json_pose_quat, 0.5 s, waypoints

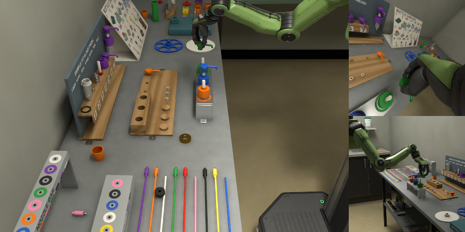R 519 -430 204, 0 0 -100, 47 -88 0, 24, tips 15 26 124, 24 64 125, 6 65 125, -10 43 56. Base. Camera 626 879 857, 1 -78 -62, -100 1 -3
{"arm": {"position": [0.519, -0.430, 0.204], "rotation": [0.001, 0.971, 0.240, 0.000], "gripper": 0.024, "thumb": [0.015, 0.026, 0.124], "index": [0.024, 0.064, 0.125], "middle": [0.006, 0.065, 0.125], "ring": [-0.010, 0.043, 0.056]}, "base": [0.000, 0.000, 0.000]}

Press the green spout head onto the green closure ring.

{"arm": {"position": [0.513, -0.411, 0.203], "rotation": [0.001, 0.964, 0.266, 0.000], "gripper": 0.009, "thumb": [0.017, 0.040, 0.121], "index": [0.022, 0.055, 0.123], "middle": [0.006, 0.060, 0.123]}}
